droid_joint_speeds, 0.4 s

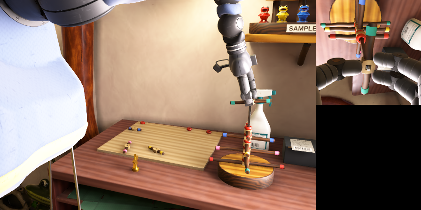R joints 122 60 -129 126 -79 -13 144, 650 -461 278, 23 -25 -94, 97 17 19, 15, tips 0 -21 158, 15 16 160, -15 17 160. Torso joints 779. Base. Camera -331 -591 524, 87 42 -27, 43 -90 0

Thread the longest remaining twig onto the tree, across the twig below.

[-0.21, -0.02, -0.03, -0.04, 0.12, -0.18, 0.00, 1.00, 0.000, -0.001, 0.003, 0.000, -0.002, -0.001, 0.000, -0.004, -0.003, -0.001, 0.000, 0.000, 0.000]
